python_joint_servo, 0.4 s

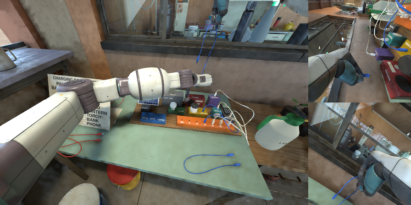R joints 133 41 -77 90 59 -76 49, 900 -178 522, 30 0 -95, 95 0 30, 0, tips 24 48 134, 28 64 135, 9 55 80. L joints 106 20 -84 90 23 -34 4, 894 -193 201, 81 -6 -59, -12 96 -25, 0, tips 21 -47 154, 25 -68 156, 9 -54 89. Torso joints 407. Base. Camera 229 11 586, 75 10 -66, 14 -99 0
right.servo_j([2.329, 0.720, -1.343, 1.578, 1.038, -1.327, 0.863])
right.gripper.move(0.000)
right.move_thumb(0.024, 0.048, 0.134)
right.move_index(0.028, 0.064, 0.135)
right.move_middle(0.009, 0.055, 0.080)
left.servo_j([1.844, 0.344, -1.473, 1.574, 0.399, -0.595, 0.077])
left.gripper.move(0.000)
left.move_thumb(0.021, -0.047, 0.154)
left.move_index(0.025, -0.068, 0.156)
left.move_middle(0.009, -0.054, 0.089)
torso.move(0.407)
base.move(0.000, 0.000, 0.000)

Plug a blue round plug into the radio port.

right.servo_j([2.285, 0.737, -1.356, 1.615, 1.000, -1.298, 0.896])
right.move_thumb(0.025, 0.052, 0.132)
right.move_index(0.029, 0.060, 0.133)
left.servo_j([1.867, 0.333, -1.520, 1.539, 0.474, -0.583, 0.066])
left.move_thumb(0.022, -0.060, 0.150)
left.move_index(0.027, -0.055, 0.152)
left.move_middle(0.009, -0.054, 0.083)
